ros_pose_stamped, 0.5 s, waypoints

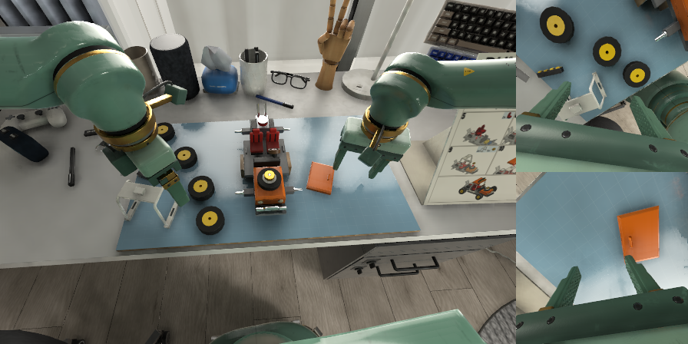R 460 -274 47, 0 0 -100, 45 89 0, 69. L 447 118 116, 0 -1 -100, -82 -57 1, 92. Base. Head -9 56. Camera 212 -12 457, 55 -9 -83, -16 -99 0
right_pose: {position: {x: 0.4601, y: -0.2740, z: 0.0471}, orientation: {x: -0.231, y: -0.973, z: 0.001, w: 0.002}}
right_gripper: {position: 0.0688}
left_pose: {position: {x: 0.4472, y: 0.1184, z: 0.1158}, orientation: {x: 0.886, y: -0.464, z: 0.002, w: 0.004}}
left_gripper: {position: 0.0925}
base: {forward: 0.0000, left: 0.0000, turn_left: 0.000}
head: {pan: -0.163, tilt: 0.977}

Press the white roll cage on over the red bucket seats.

right_pose: {position: {x: 0.4604, y: -0.2740, z: 0.0474}, orientation: {x: -0.225, y: -0.974, z: 0.001, w: 0.001}}
left_pose: {position: {x: 0.4491, y: 0.1789, z: 0.1114}, orientation: {x: 0.985, y: -0.172, z: 0.003, w: 0.002}}
base: {forward: 0.0002, left: 0.0001, turn_left: 0.000}
